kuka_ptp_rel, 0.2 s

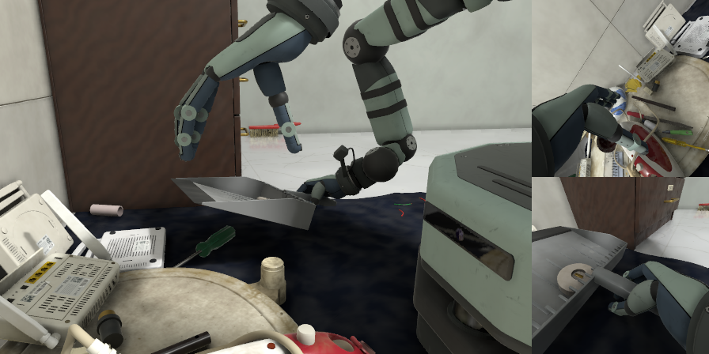R joints 60 60 11 98 -81 53 -17, 335 -444 70, 74 28 -62, 30 -95 -7, 0, tips 3 21 105, 16 29 85, 3 27 73, -7 23 66. L joints 123 -6 60 106 62 12 20, 466 -39 296, 0 0 -100, -100 0 0, 81, tips 13 10 103, 18 -89 104, 3 -89 105, -11 -90 102. Torso joints 79. Camera 487 325 368, -11 -95 -27, -99 12 -1

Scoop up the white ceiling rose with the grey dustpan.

R: PTP_REL {A1 -3.13, A2 7.44, A3 4.31, A4 2.03, A5 3.52, A6 -4.34, A7 -3.13}
L: PTP_REL {A1 -0.05, A2 -0.01, A3 -0.03, A4 -0.02, A5 -0.02, A6 0.03, A7 -0.01}
